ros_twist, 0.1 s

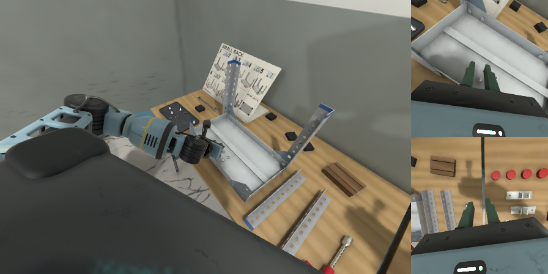R 407 -419 237, 32 -10 -94, -27 -96 1, 26. L 518 188 61, 75 -9 -65, -9 -100 3, 21. Base. Head 28 49. Camera 132 38 576, 58 31 -75, 47 -88 0

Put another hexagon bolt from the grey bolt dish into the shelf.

right_twist: {linear: {x: 0.000, y: 0.000, z: 0.000}, angular: {x: 0.00, y: 0.00, z: 0.00}}
right_gripper: {position: 0.026}
left_twist: {linear: {x: 0.141, y: 0.164, z: 0.120}, angular: {x: -0.12, y: 0.33, z: 0.77}}
left_gripper: {position: 0.021}
cmd_vel: {linear: {x: 0.000, y: 0.000}, angular: {z: 0.00}}
head: {pan: 0.00, tilt: 0.00}
